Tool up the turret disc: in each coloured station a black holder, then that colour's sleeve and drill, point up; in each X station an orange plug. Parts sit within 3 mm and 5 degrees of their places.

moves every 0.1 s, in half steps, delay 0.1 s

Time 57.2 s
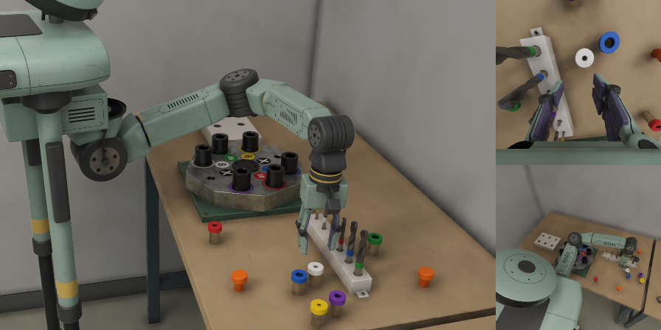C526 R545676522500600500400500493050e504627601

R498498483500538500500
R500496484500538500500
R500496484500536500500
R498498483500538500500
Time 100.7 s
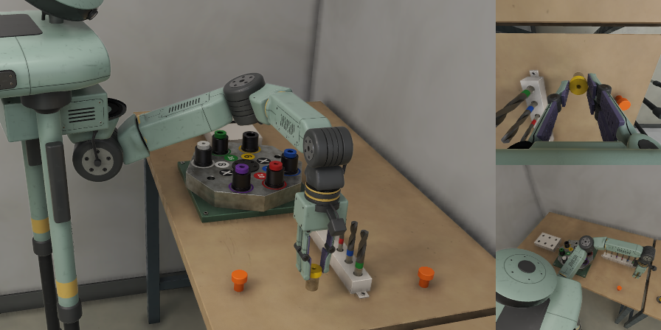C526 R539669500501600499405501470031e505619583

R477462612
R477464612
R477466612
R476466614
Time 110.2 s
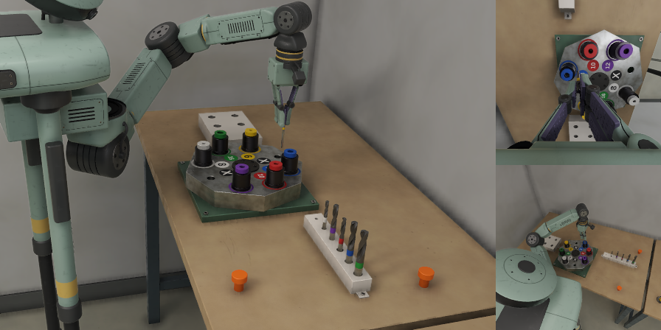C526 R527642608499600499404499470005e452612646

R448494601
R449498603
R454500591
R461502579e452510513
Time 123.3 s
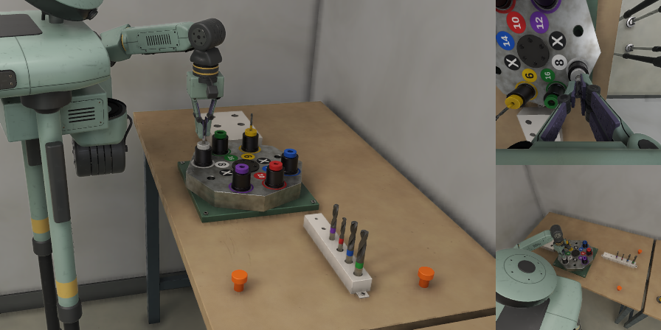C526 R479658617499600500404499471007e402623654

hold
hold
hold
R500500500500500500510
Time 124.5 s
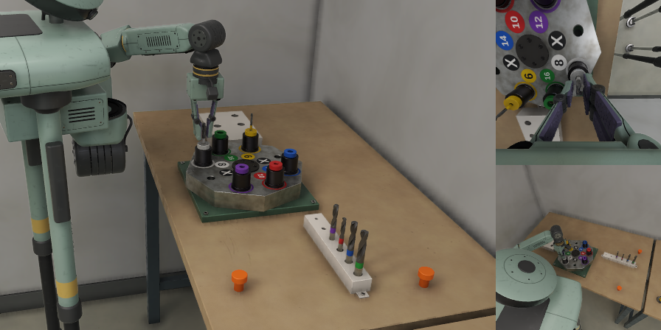C526 R479657617499600500404499471020e402623654

R500434500e506464487
R511450489500500500509
R533466468
R557484443
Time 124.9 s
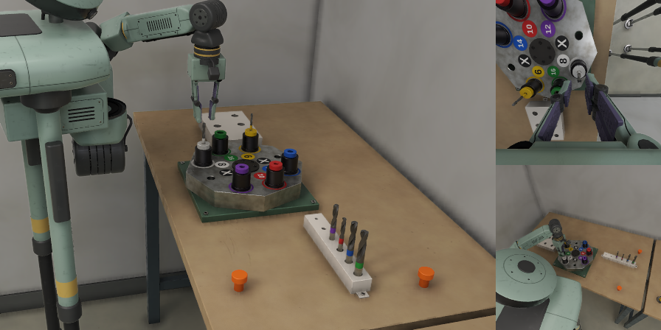C526 R481645615499600500404499471027e404617651

R576500427
R585508419e615476494
R586512417e632502497
R586516417e634510491
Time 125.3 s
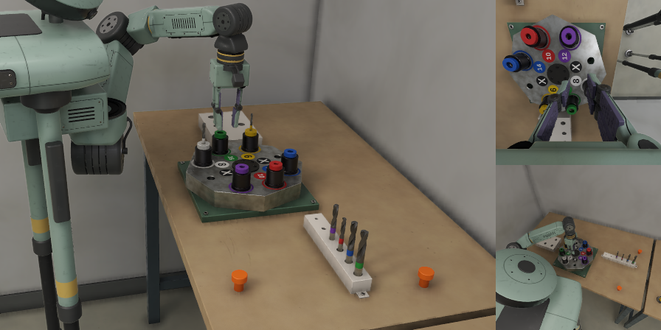C526 R499645598498600500404498471030e429609649

R587516419e632512482
R587516416e628512471
R588516414e620508458
R590516416e621520453
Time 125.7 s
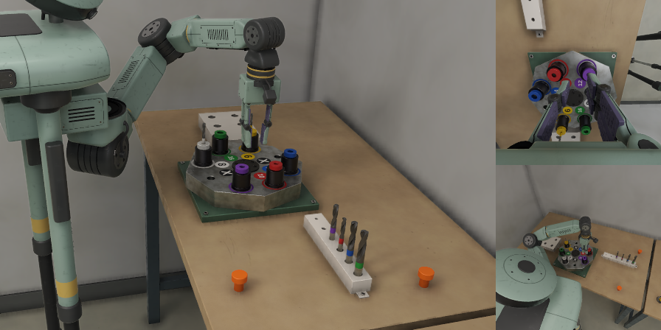C526 R514648584498600500404498471030e449610646

R587516419e611518447
R586518417e598508437
R587516416e586500427
R586516417
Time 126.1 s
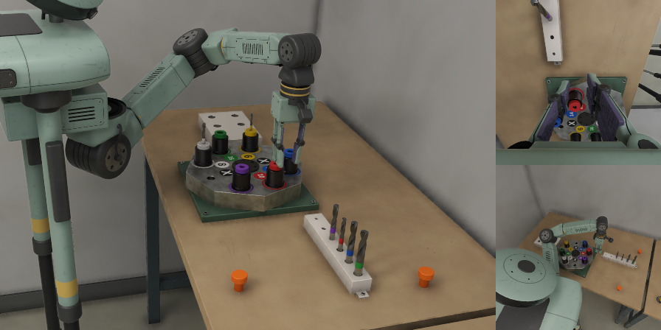C526 R532651567498600500404498471030e473612634

R587516419
R582518422
R574524429
R559528445
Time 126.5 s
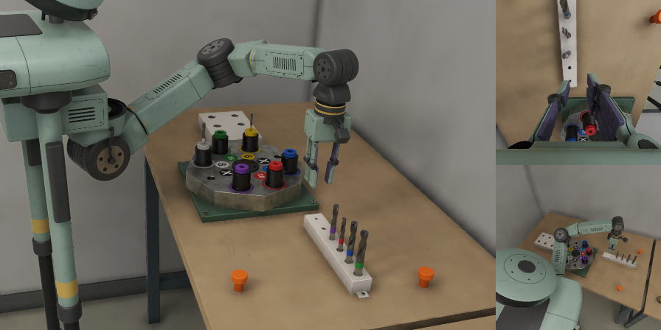C526 R549654550498600500404498471030e489613617

R541526464
R522520482
R509510492
hold
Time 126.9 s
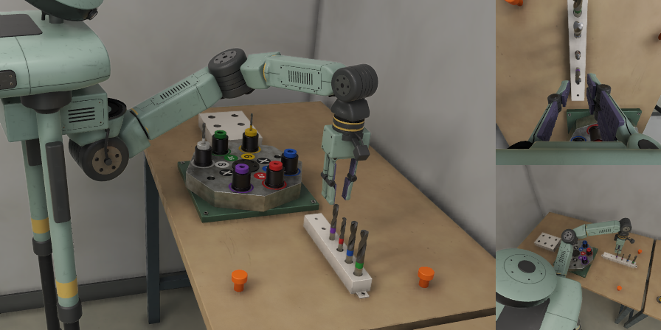C526 R557658543499600500404499471030e496616607

hold
hold
R500528500
R500556500
R500570500
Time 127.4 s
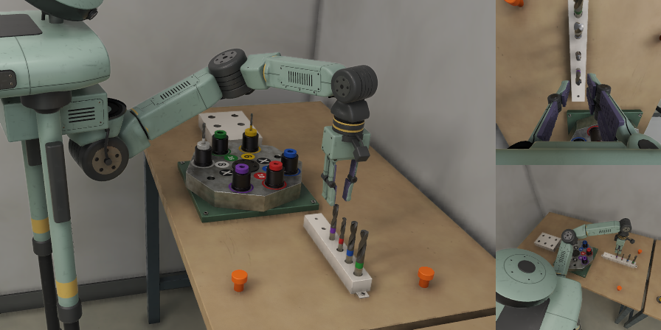C526 R557660543499600500404499471030e496617608

R500564500
R499558502
R499552502500498500470
R500534500
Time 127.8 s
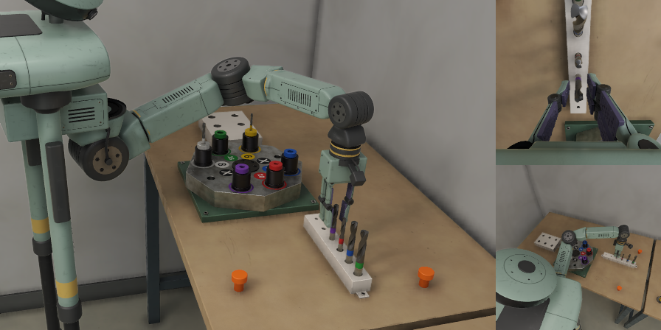C526 R557673543499600500404499471030e498623611

R501518498
hold
hold
hold
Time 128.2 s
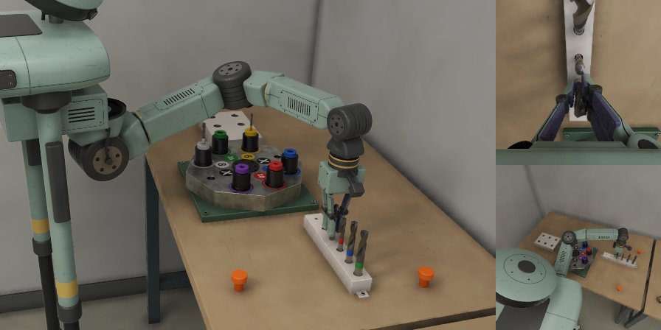C526 R557679543499600500405499470010e498625611

R490490497
R485482496
R500480500500502500500
R512480504500502500500
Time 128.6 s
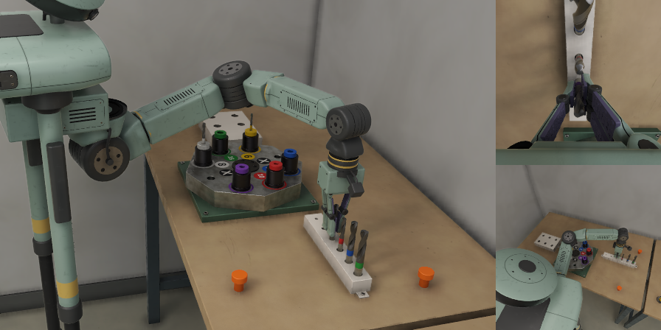C526 R557678543500600500405500470010e498624612

R500480500
R487480497498498499500
R497480500498500499500
R512482504
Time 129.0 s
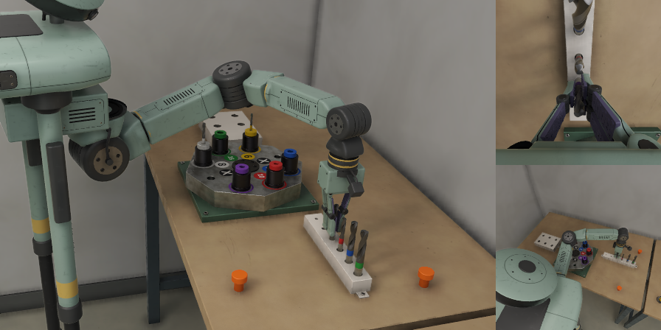C526 R557678543500600500404500470009e498624612

R500482500
R487482497500498500500
R497482500
R512482504500500500500
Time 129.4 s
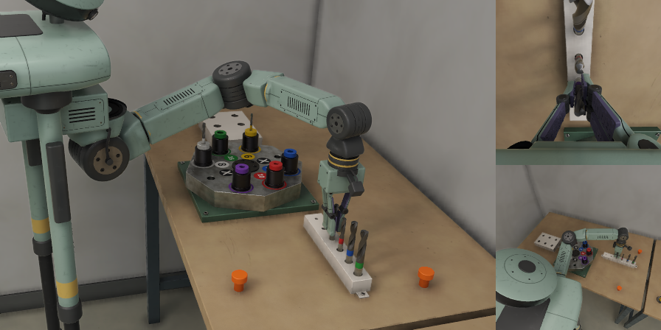C526 R557678543500600500405499470009e498624612

R500482500
R487482497498500499500
R497484500500500500500
R512484504500500500500
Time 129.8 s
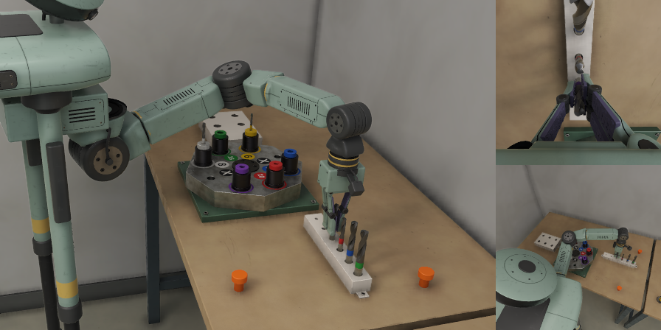C526 R557678543500600499404499470009e498624612

R500484500500500500500
R487484497
R497484500
R512484504
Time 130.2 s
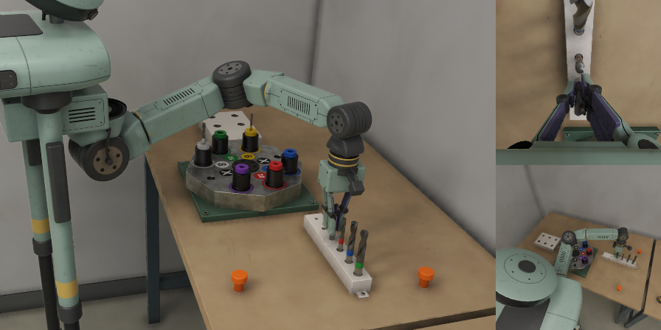C526 R557678543500600499405500470009e498624612

R500484500
R487484497
R497484500
R512486504
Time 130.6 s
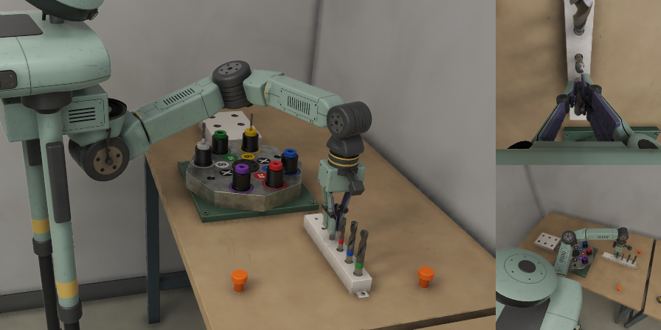C526 R557678543500600499405500470009e498624612

R500486500
R487486497
R497486500
R512486504500502500500
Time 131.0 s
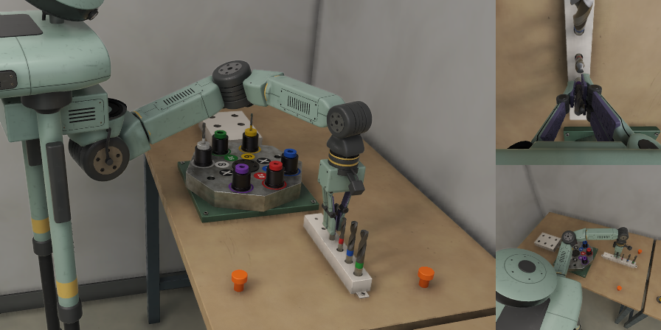C526 R557677543500600499405500470009e498624612

R500486500
R487486497500500500500
R497486500
R512486504500500500500
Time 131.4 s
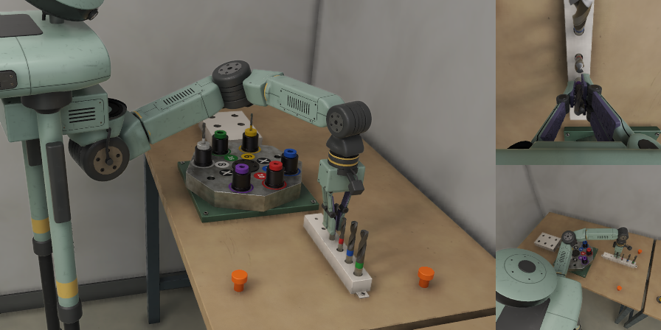C526 R557677543500600499404500471009e498624612

R500486500500500500500
R487484497500500500500
R497484500
R512484504500500500500
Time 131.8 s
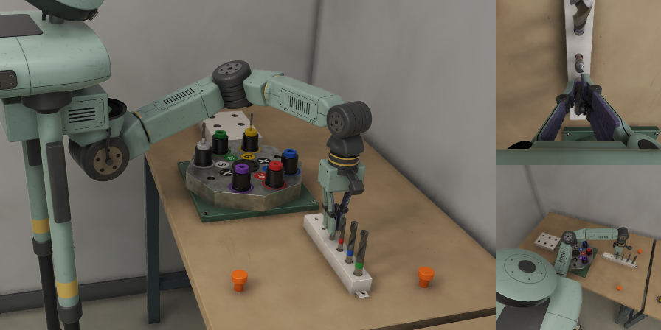C526 R557677543500600499404499470009e498624612

R500484500
R487484497500500500500
R497484500
R512484504501502498500
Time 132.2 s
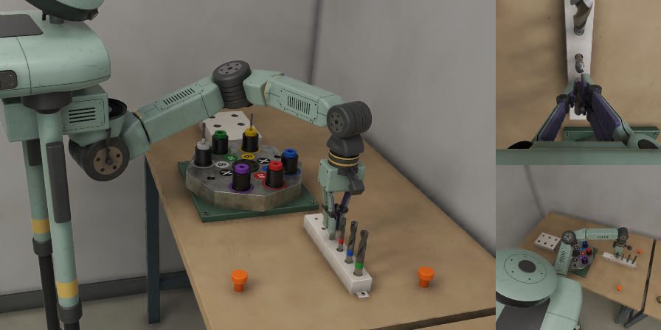C526 R557677543500600499405499470009e498624612

R500484500500500500500
R487484497500500500500
R497484500
R512484504500500500500
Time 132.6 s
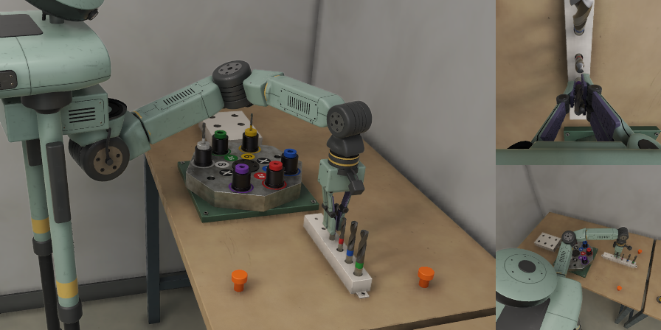C526 R557677543500600500404500471009e498624612

R500484500
R487484497500500500500
R497484500
R512484504500500500500
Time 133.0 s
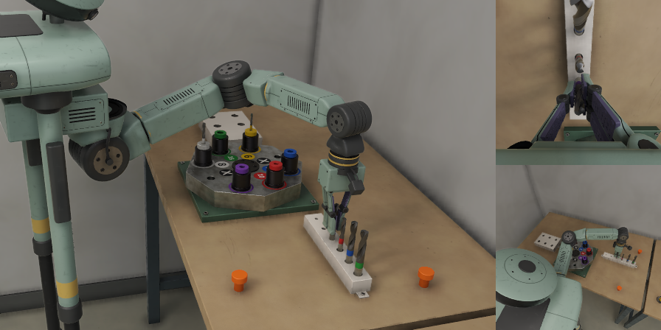C526 R557677543500600499404500470009e498624612

R500484500
R487484497500500500500
R497484500
R512484504500500500500
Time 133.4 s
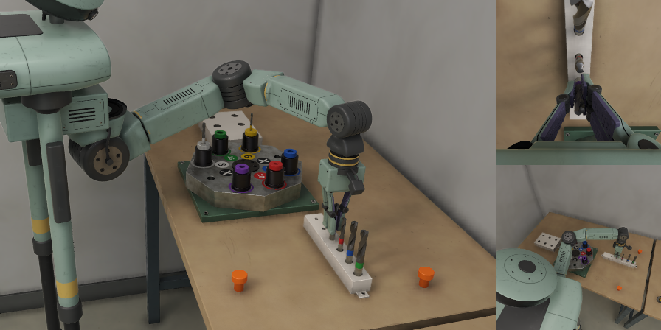C526 R557677543500600499404500470009e498624612

R500484500
R487484497500500500500
R497484500
R512484504500500500500
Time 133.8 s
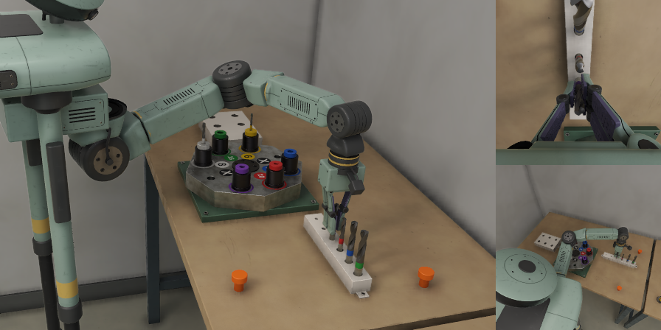C526 R557677543500600499405499470009e498624612

R500484500
R487482497500500500500
R497482500
R512484504501500498500
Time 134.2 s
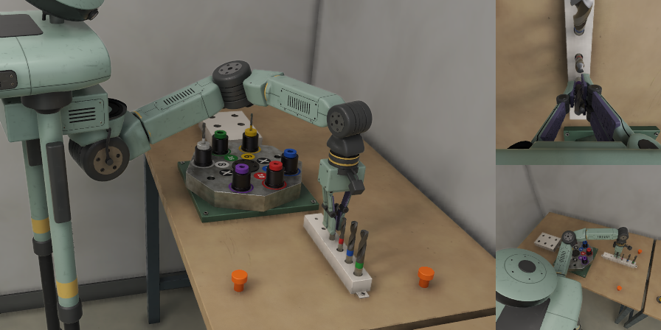C526 R557677543500600500405499470009e498624612

R509482505
R502482501500500500500
R497482500
hold
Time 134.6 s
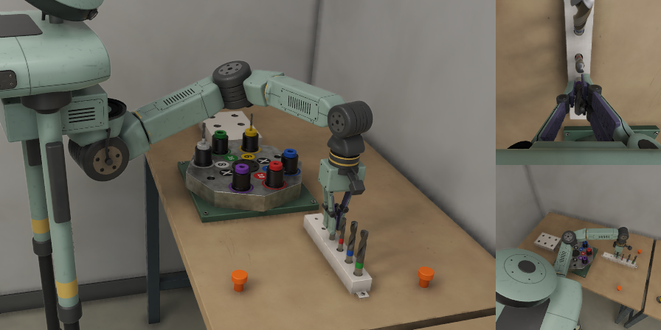C526 R557677543499600500404499471009e498624611

hold
R490484497
R485484496
R499486502
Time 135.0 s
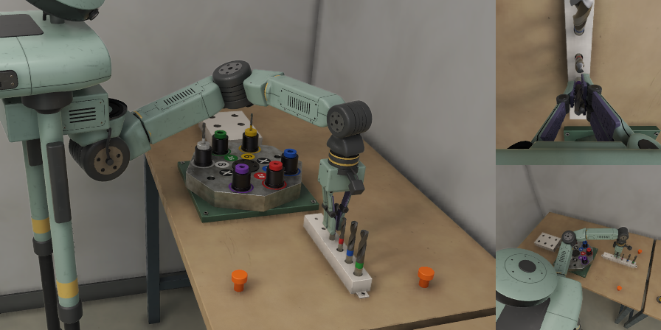C526 R557677543500600500405500470009e498624612

R512486504500500500500
R500486500500500500500
R487484497500500500500
R497484500
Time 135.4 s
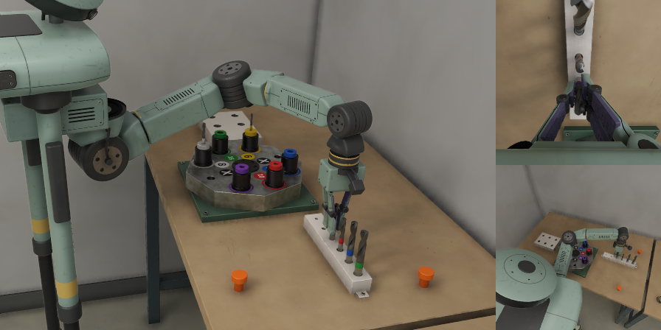C526 R557677543500600500405500470009e498624612

R510484503500500500500
R500484500
R487484497500500500500
R497484500
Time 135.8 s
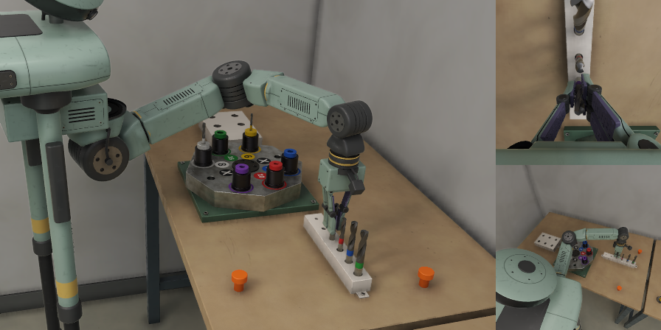C526 R557677543500600500405500470009e498624612

R512484504500500500500
R500484500
R487484497500500500500
R497484500
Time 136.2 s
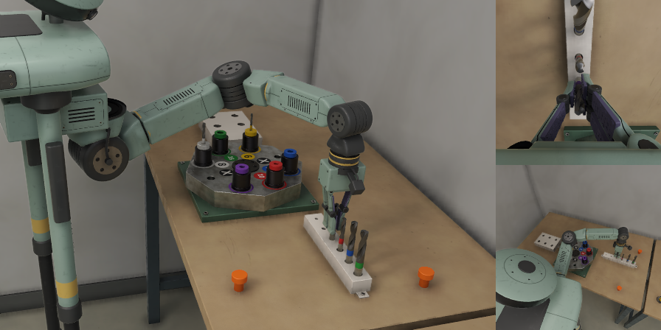C526 R557677543499600500405499470009e498625611

R512484504500500500500
R500484500500500500500
R487484497500500500500
R497484500
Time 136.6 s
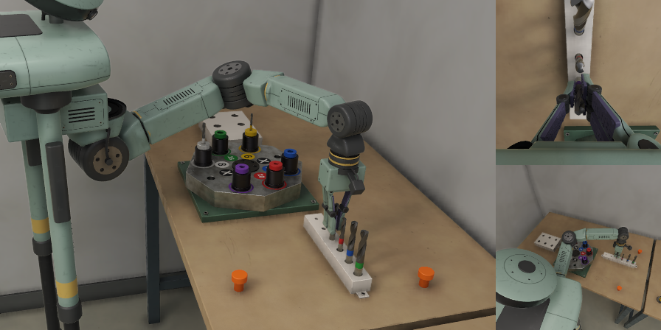C526 R557677543500600500405499470009e498624612

R512484504500500500500
R500484500
R487484497500500500500
R497484500
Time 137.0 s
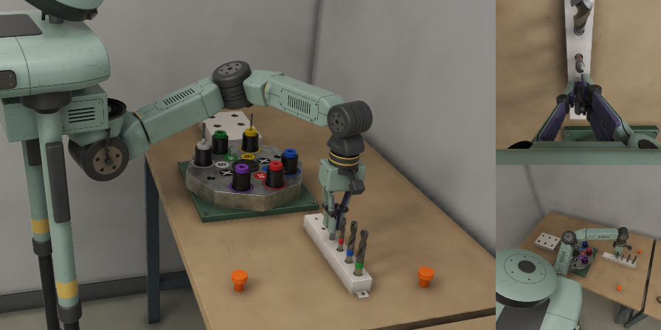C526 R557677543500600500404499470009e498624612

R512484504500500500500
R500484500
R487484497500500500500
R497484500
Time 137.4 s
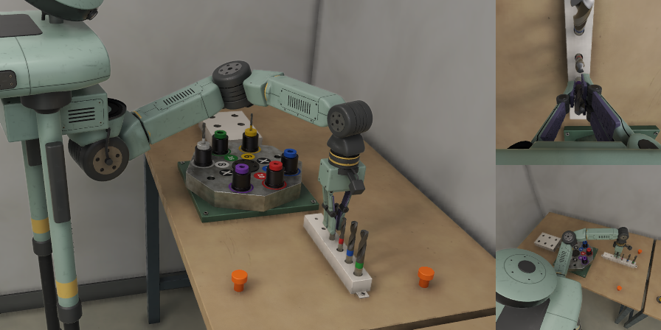C526 R557677543499600500404499470009e498624612

R512484504500500500500
R500482500
R487482497500500500500
R497482500
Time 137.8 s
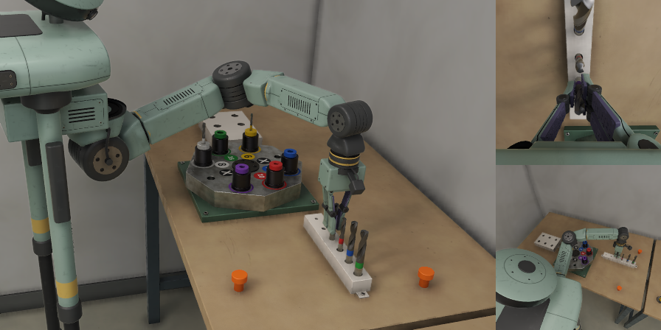C526 R557677543499600500404499470009e498624612

R510482503500500500500
R500482500
R487482497500500500500
R497482500
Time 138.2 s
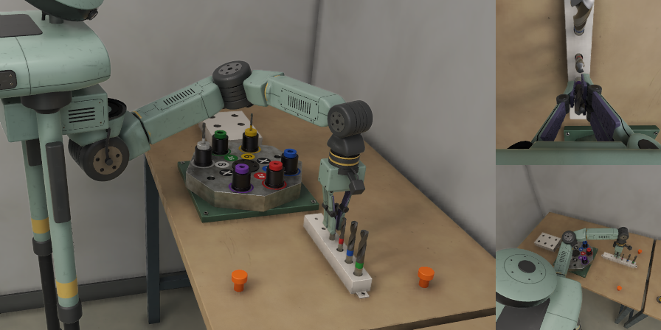C526 R557677543499600500404499470009e498624612

R510482503500500500500
R500482500
R487482497500500500500
R497482500
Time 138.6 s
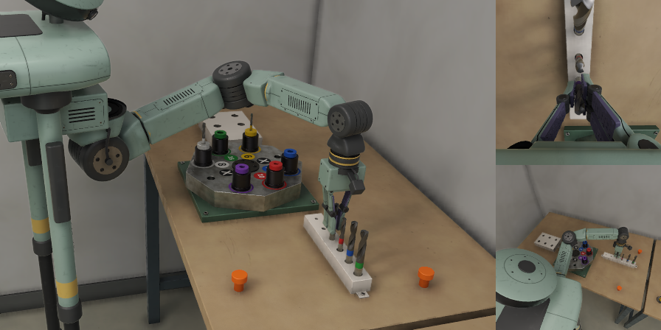C526 R557677543499600500404499470009e498625611

R510482503500500500500
R500482500
R487482497500500500500
R497482500
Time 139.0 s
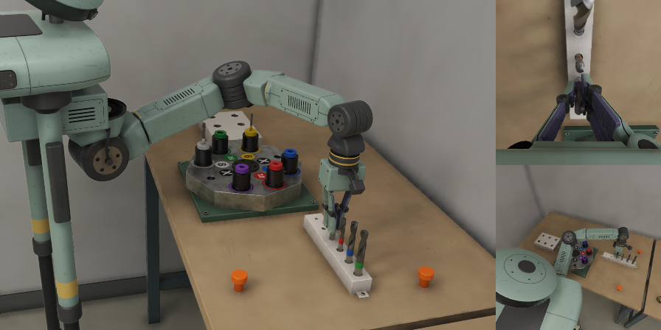C526 R557677543499600500404499471009e498625611

R510482503500500500500
R500482500
R487482497
R497482500
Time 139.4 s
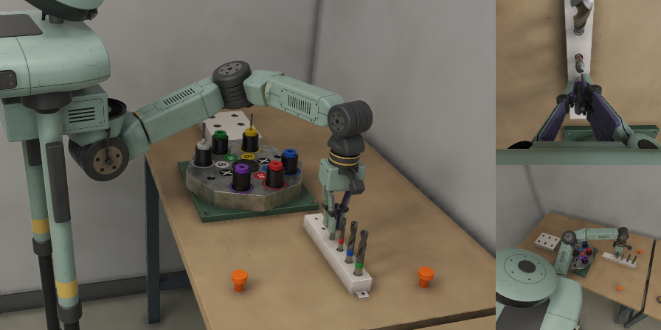C526 R557677543499600500404499471009e498625611

R512482504
R500482500
R487482497500500500500
R497482500
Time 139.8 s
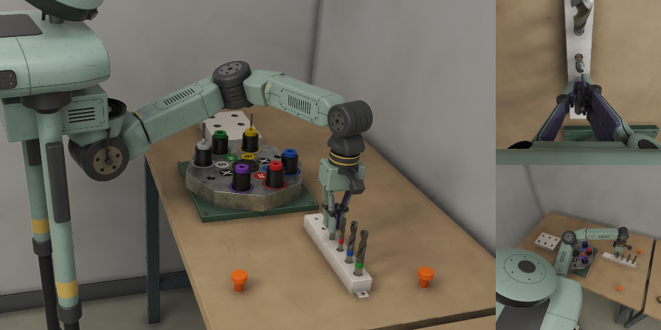C526 R557677543499600500404499470009e498625611

R510482503500500500500
R500482500
R487482497500500500500
R497482500
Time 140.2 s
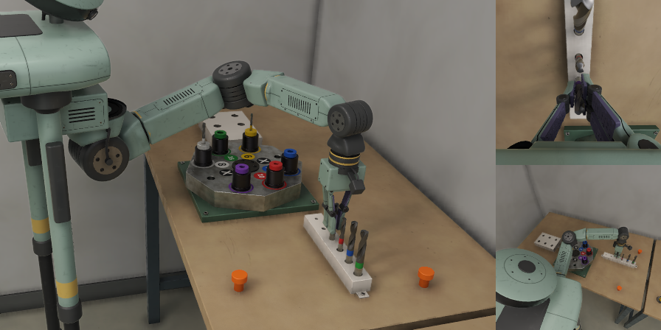C526 R557677543499600500404499471009e498625611

R512482504500500500500
R500480500
R487480497
R497480500
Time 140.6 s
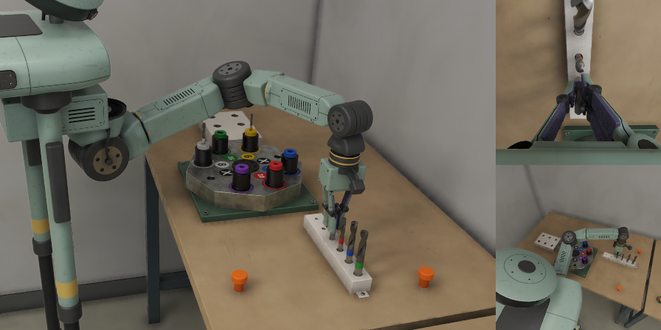C526 R557677543499600500404499471009e498625611

R512480504
R509480505
R500480500
R497480500
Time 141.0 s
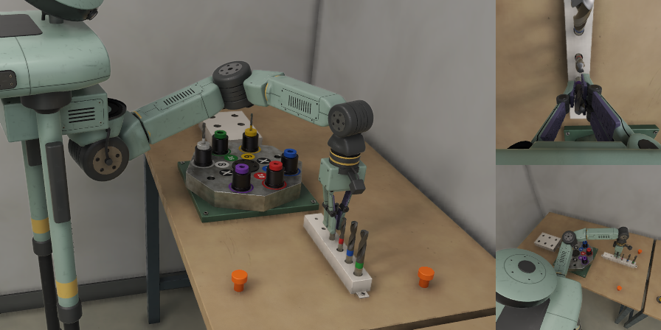C526 R557677543498600500404498471009e498625611

hold
hold
R490482497500500500500
R485484496
R500486500
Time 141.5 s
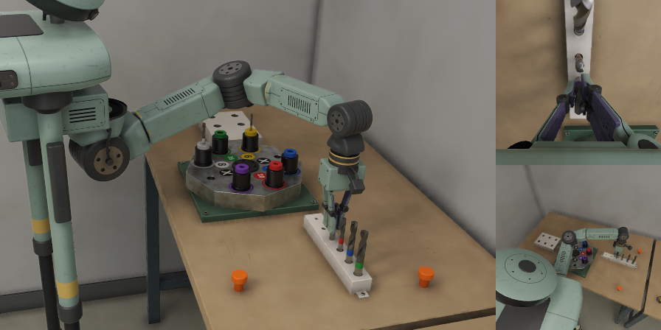C526 R557677543499600500404499470009e498624611

R512486504
R500486500
R487486497
R497486500
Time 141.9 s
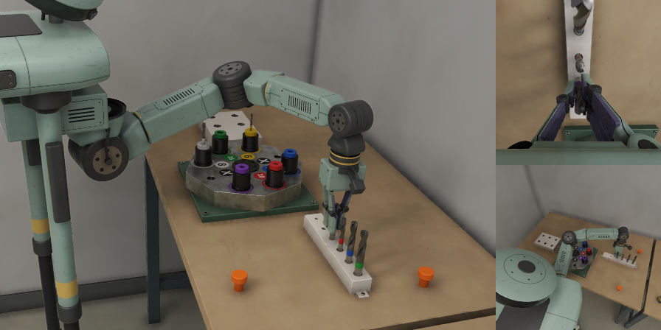C526 R557677543499600500404499471009e498625611

R510486503500500500500
R500486500
R487486497500500500500
R497486500
